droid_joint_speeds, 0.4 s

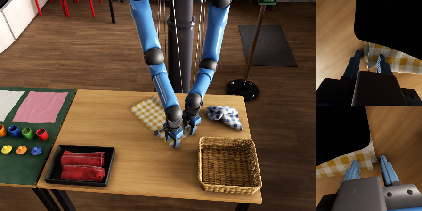R joints -27 49 30 -1 -81 -113, 609 49 14, -2 -4 -100, 64 76 -4, 48. L joints -10 15 87 3 -104 -29, 511 127 14, -3 -4 -100, -64 -77 5, 39. Torso joints 663. Base. Camera 1449 165 1156, -68 -15 -72, -18 98 -3

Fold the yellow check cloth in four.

[0.01, -0.15, 0.31, 0.00, -0.16, -0.01, 0.75, -0.04, -0.02, 0.03, 0.00, -0.03, 0.04, 0.78, 0.000, 0.000, 0.000, 0.002]
